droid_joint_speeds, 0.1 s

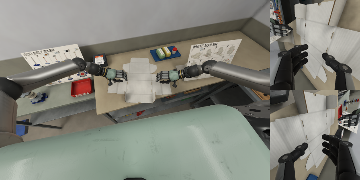R joints 32 79 -59 107 -34 19 43, 476 -279 107, 28 70 -66, 22 62 75, 40, tips 0 -29 145, 23 28 146, 0 28 146, -23 28 146. L joints 73 39 -97 92 -35 17 49, 536 3 111, -2 -75 -66, 6 66 -75, 39, tips 0 30 145, 23 -28 146, 0 -28 146, -23 -28 146. Torso joints 840. Base. Head -11 62. Camera 119 -14 697, 46 -9 -88, -18 -98 0

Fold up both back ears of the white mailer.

[-0.14, -0.17, 0.06, -0.47, 0.38, 0.02, 0.11, 0.68, 0.000, 0.000, 0.000, 0.000, 0.000, 0.000, 0.000, 0.000, 0.000, 0.000, 0.000, 0.000, -0.22, -0.07, 0.14, -0.46, 0.27, -0.03, 0.01, 0.68, 0.000, 0.000, 0.000, 0.000, 0.000, 0.000, 0.000, 0.000, 0.000, 0.000, 0.000, 0.000, 0.000, 0.000, 0.000, 0.00, 0.00, 0.00]
